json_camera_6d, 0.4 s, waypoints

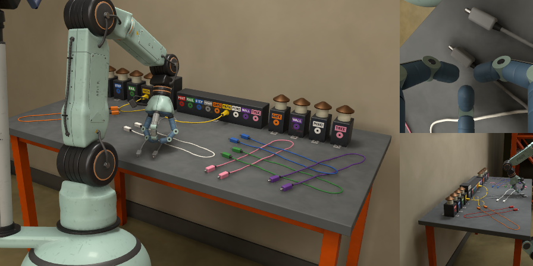R -137 31 1381, -9 99 -11, 13 12 99, 18, tips 0 -17 133, 15 8 132, -15 8 132. Base. Camera 582, 2 -93 -37
{"arm": {"position": [-0.137, 0.031, 1.381], "rotation": [-0.988, -0.074, 0.136, 0.127, 0.116, 0.985], "gripper": 0.018, "thumb": [0.000, -0.017, 0.133], "index": [0.015, 0.008, 0.132], "middle": [-0.015, 0.008, 0.132]}, "base": [0.000, 0.000, 0.000]}

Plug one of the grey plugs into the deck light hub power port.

{"arm": {"position": [-0.139, 0.064, 1.386], "rotation": [-0.989, -0.070, 0.128, 0.120, 0.115, 0.986], "gripper": 0.018, "thumb": [0.000, -0.017, 0.132], "index": [0.015, 0.009, 0.133], "middle": [-0.014, 0.009, 0.132]}, "base": [0.000, 0.000, 0.000]}
